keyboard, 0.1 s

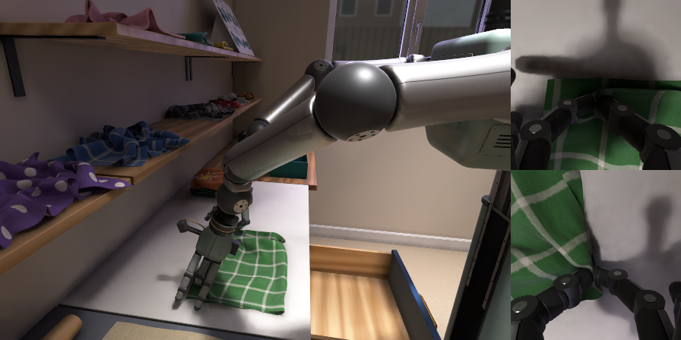R -63 479 839, -20 97 -12, -78 -8 62, 0, tips 0 -11 141, 23 89 140, 0 1 146, -23 78 145. L -120 482 606, -34 94 5, 18 1 98, 0, tips 0 10 145, 23 -77 146, 0 -7 147, -23 -78 145. Base. Camera 1268, 1 32 95, 100 -2 0

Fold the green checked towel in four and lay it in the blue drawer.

R> a1 f2 w1 L> a1 f1
